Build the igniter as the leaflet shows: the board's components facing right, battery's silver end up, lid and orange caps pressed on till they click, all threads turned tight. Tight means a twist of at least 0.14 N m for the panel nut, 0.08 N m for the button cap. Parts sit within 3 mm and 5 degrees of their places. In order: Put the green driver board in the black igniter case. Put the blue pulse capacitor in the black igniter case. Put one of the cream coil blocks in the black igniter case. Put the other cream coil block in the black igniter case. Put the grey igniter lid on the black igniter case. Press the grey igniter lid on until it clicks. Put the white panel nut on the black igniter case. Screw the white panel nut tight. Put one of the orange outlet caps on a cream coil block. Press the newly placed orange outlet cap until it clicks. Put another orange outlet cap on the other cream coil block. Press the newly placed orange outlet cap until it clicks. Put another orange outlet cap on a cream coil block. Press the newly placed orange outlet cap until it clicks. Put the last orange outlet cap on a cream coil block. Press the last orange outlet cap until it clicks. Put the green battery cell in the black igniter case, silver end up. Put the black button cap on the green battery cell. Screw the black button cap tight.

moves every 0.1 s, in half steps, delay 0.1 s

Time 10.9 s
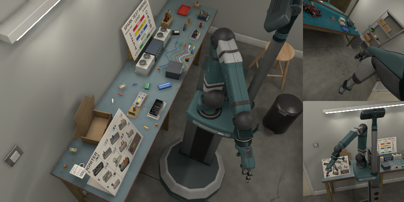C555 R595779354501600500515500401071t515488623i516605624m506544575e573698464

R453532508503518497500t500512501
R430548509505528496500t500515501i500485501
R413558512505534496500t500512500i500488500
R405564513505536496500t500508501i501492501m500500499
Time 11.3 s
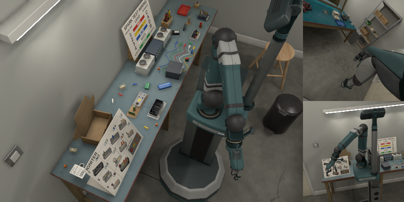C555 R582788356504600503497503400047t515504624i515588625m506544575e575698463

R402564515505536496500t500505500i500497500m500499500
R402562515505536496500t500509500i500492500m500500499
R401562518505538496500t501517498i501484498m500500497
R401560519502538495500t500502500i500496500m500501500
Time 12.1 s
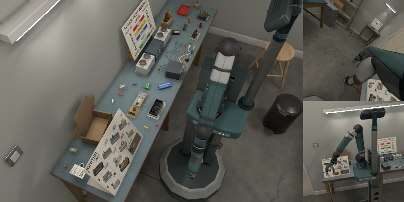C555 R545814362515599501445509417039t515510624i515584625m506544574e574696444

R399560529497536499500
R400560535497536499500
R403558543497536499500
R404556551496534502500
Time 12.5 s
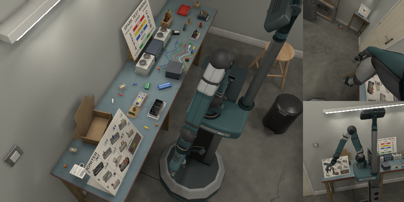C555 R526827368517598495426509434039t515509624i515584625m506544574e564699431

R408554558497532503500
R412552567498530505500
R416550572498528505500
R421548579501528506500
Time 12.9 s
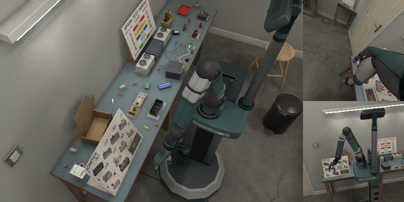C555 R508838380513599490413507452040t515509624i515584625m506544574e550703425

R426546585501526506500
R433542591502526505500
R440540596502526505500
R448538601505524507500
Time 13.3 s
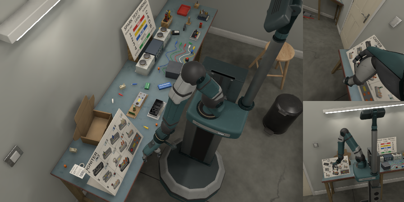C555 R494847397508599488405504469040t515509624i515584625m506544574e536709427

R455536605507524506500
R461532609506524504500
R466530611506524504500
R476530613508522503500
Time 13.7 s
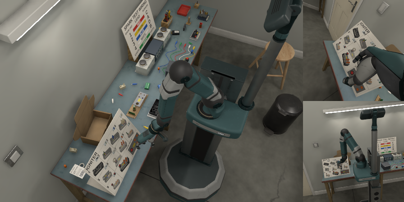C555 R486854418504599491401503486040t515509624i515584625m506544574e525714434

R481528615508522503500
R485526616508524503500
R488524617508524503500
R488524617509522500500
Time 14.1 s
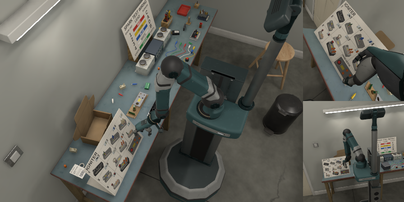C555 R483860441501600495400501503040t515509624i515584625m506544574e518719446

R488524617509522500500
R485526616508522499500
R480528614506522499500
R470532611506522499500
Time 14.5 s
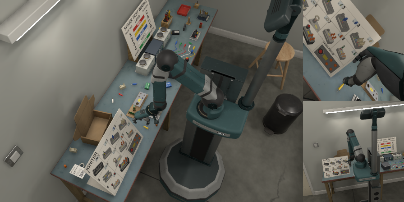C555 R479865464501600500402501520040t515509624i515584625m506544574e514724461

R462538606504520500500
R455540601503518501500
R449542597503516501500
R445542594503516501500
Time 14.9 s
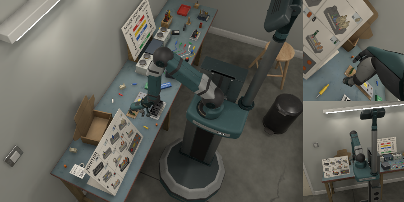C555 R470874484502600501406501533040t515509624i515584625m506544574e510733473

R448542586501514502500
R464544562501510502500
R481544537
R492528517
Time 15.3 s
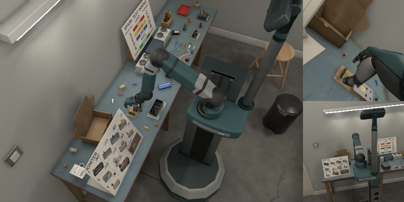C555 R462883497501600501408501540040t515509624i515584625m506544574e506744480

hold
hold
hold
R502518504500500500500
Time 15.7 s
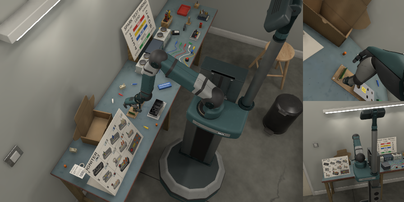C555 R461884498501600502408500540040t515509624i515584625m506544574e506745481

R502536505
R501542506
R502542504
R500538500
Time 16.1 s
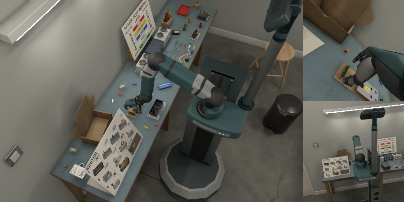C555 R462892499501600502408500540040t515509624i515584625m506544574e503753483

R500532500
R501518502501502502500
hold
R500500500500500500500
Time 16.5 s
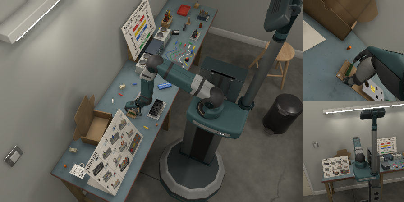C555 R462897499501600502409500541040t515509624i515584625m506544574e502757484

hold
Rt500506500i500495500
hold
Rt500506500i500495500
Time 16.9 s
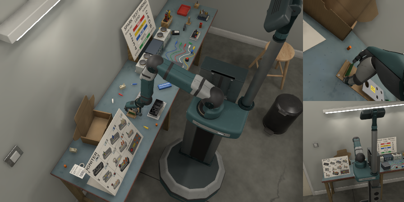C555 R462897499501600502409500541034t515513624i515581625m506544574e502757484

Rt500504500i500495500
Rt500503500i500495500
Rt500503500i500495500
Rt500502500i500498500
Rt500506499i500495499m500500498
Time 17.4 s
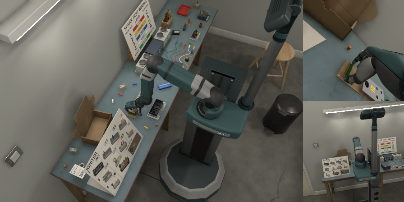C555 R462897499501600502409500541029t515516625i515577625m506544574e502757484

Rt501509499i501492499m500500497
Rm500500497
Rt501509499i501491499m500500497
Rt502509499i501491499m500500497
